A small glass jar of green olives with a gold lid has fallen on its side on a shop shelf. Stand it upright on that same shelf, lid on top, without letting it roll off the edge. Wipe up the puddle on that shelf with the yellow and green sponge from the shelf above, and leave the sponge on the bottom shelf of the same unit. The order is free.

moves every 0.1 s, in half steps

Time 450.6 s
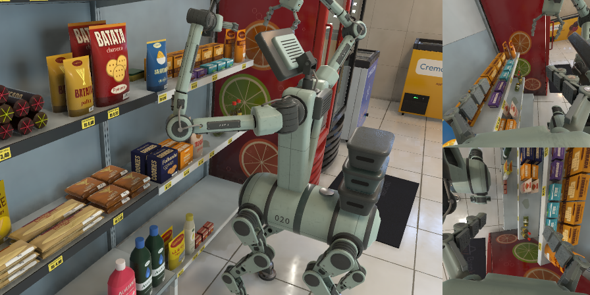C523 R560546695461592494426472562116e650543708 L499537622524520595597502475116e471607545

L500500500500500500496
L497500499496498501500
L493498497488494503500
L491496497482490505500
L486496497476486507500
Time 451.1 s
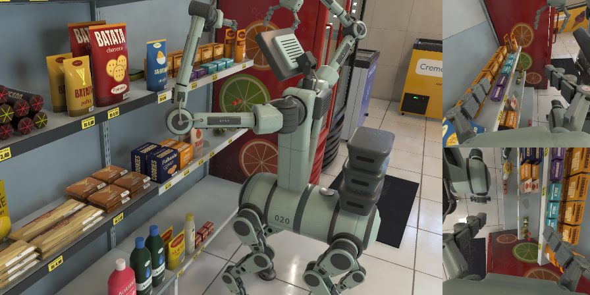C523 R560546695461592494426472562116e650543708 L497536621518530594598502480112e471601544

L484496494473484506500
L484496494471482507500
L484496494471482507500
L484494494471484507500e516428487
L482494495471484507500e522426478
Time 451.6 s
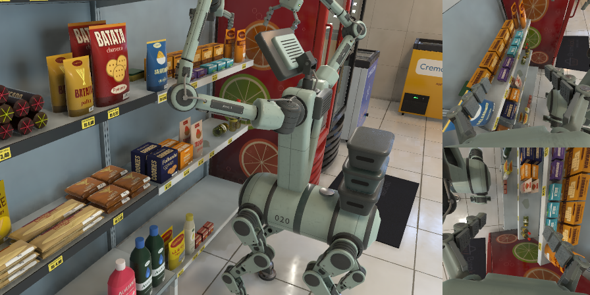C523 R560546695461592494426472562116e650543708 L492535620502556583600505495112e474581542

L483496492471482507500e525428483
L484496494471482507500e525432491
L484494494471484507500e527434497
L484494494471484507500e527436501
L483494492471482507500e528442506
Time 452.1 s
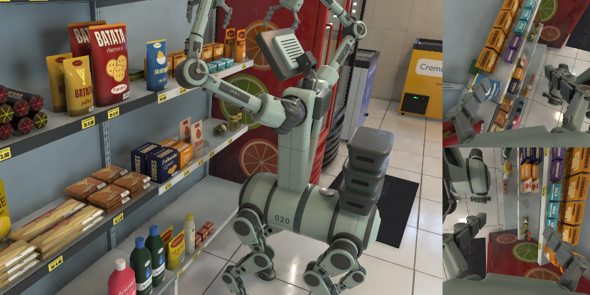C523 R560546695461592494426472562116e650543708 L487533618485577562599512509112e481562540

L483494492471482507500e533440502
L482496495471484507500e545434489
L482496495472484509500e555428485
L479496494472482509500e560430489
L478496496473482506500e562432499
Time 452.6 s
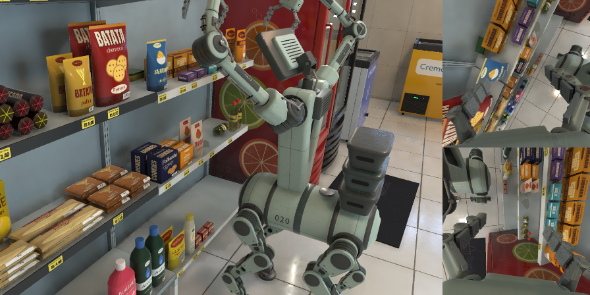C523 R561546695461592494426472562116e650543708 L482532616472589535595522520112e494543538

L476498499473480506500e560436511
L471500500473478506500e558442522
L468500502476478507500e554448531
L462504508477476506500e545458542
L455510516479474504500e531466554
